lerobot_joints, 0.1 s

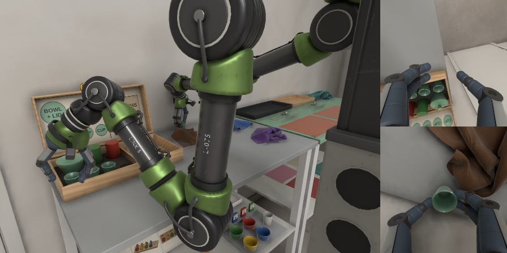R joints -6 60 28 -39 -76 -104, 794 -215 894, 0 0 -100, -43 90 0, 38, tips 0 -27 145, 12 28 146, -12 28 147. L joints 23 -2 142 -31 -95 -140, 407 423 983, 24 12 -96, 25 95 18, 50, tips 0 34 145, 12 -32 147, -12 -33 147. Torso joints 584. Base. Camera -204 505 1290, 75 -58 -32, -62 -79 -1
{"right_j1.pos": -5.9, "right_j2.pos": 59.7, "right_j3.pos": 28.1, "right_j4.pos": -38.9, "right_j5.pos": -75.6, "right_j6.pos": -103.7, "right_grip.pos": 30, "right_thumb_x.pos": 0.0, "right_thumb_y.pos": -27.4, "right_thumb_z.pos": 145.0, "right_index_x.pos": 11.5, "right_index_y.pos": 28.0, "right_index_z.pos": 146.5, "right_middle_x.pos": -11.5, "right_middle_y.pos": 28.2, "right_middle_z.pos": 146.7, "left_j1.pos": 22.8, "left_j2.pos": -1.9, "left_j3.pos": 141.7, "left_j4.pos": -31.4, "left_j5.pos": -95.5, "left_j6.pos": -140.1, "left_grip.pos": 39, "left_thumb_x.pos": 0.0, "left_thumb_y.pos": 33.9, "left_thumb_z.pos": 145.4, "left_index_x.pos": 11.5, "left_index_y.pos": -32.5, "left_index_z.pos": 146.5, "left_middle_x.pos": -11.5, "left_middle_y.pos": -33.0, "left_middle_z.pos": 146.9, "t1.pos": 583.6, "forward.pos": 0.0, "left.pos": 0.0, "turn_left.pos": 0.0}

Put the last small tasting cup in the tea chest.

{"right_j1.pos": -5.9, "right_j2.pos": 57.2, "right_j3.pos": 37.5, "right_j4.pos": -38.0, "right_j5.pos": -81.0, "right_j6.pos": -108.1, "right_grip.pos": 19, "right_thumb_x.pos": 0.0, "right_thumb_y.pos": -19.5, "right_thumb_z.pos": 143.1, "right_index_x.pos": 11.5, "right_index_y.pos": 20.7, "right_index_z.pos": 144.9, "right_middle_x.pos": -11.5, "right_middle_y.pos": 22.0, "right_middle_z.pos": 145.3, "left_j1.pos": 22.8, "left_j2.pos": -1.9, "left_j3.pos": 141.7, "left_j4.pos": -31.4, "left_j5.pos": -95.5, "left_j6.pos": -140.1, "left_grip.pos": 39, "left_thumb_x.pos": 0.0, "left_thumb_y.pos": 34.1, "left_thumb_z.pos": 145.5, "left_index_x.pos": 11.5, "left_index_y.pos": -32.7, "left_index_z.pos": 146.5, "left_middle_x.pos": -11.5, "left_middle_y.pos": -32.9, "left_middle_z.pos": 146.9, "t1.pos": 583.6, "forward.pos": 0.2, "left.pos": 0.2, "turn_left.pos": 0.0}
